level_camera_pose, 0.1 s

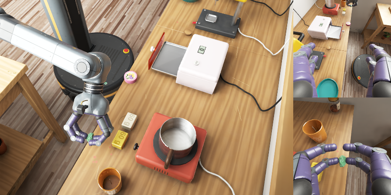R -194 771 317, -15 71 -69, -98 0 22, 14, tips 22 -21 154, 22 11 152, -22 18 155, -22 -19 156. L 135 560 1096, -20 65 -73, -97 -3 25, 151, tips 22 88 176, 22 -88 176, -22 -88 176, -22 88 176. Camera 839, 1 84 54, 100 -1 0
R452693329485571431402500522014t500500500i500500500m500500500r500500500 L534640524480565427403497525151t500500500i500500500m500500500r500500500

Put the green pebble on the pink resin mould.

R454692335491571430401500513013t500499500i500500501m500493497r500508496
